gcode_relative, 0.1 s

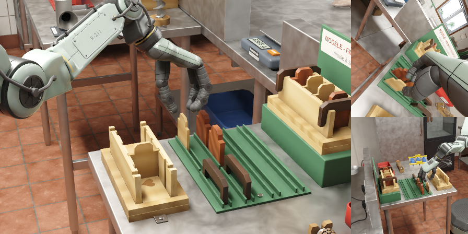R 676 351 111, 0 -26 -96, 100 0 -1, 24, tips 19 34 148, 27 78 150, 5 78 150, -16 78 145. Base. Camera 237 -780 694, 31 84 -45, 94 -35 0

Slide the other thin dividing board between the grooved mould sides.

G91 G1 X0.0 Y0.0 Z0.0 A-0.2 B0.0 C-0.2 S25.2
